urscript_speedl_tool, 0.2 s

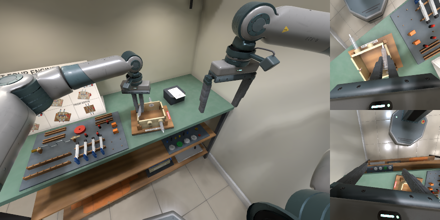R 201 308 350, 0 100 0, -97 0 -23, 128. L -136 460 493, -1 100 -1, -100 -1 1, 16. Base. Head -13 43. Camera 580, 0 69 73, 100 0 0

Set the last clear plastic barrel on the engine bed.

speedl(in_tool([0.000, 0.000, 0.000, 0.00, 0.00, 0.00]), a=5) # right
rq_move(0) # right
speedl(in_tool([-0.058, -0.099, 0.035, 0.03, 0.03, -0.61]), a=5) # left
rq_move(255) # left
set_base([0.000, 0.000, 0.00])
set_head([0.00, 0.00])
